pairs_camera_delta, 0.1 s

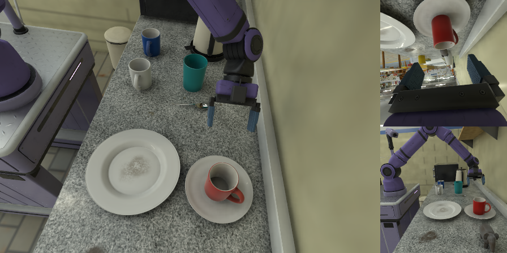R 103 -7 531, -12 98 16, 99 12 0, 94. Camera 607, 9 -57 -82

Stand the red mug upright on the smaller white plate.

done
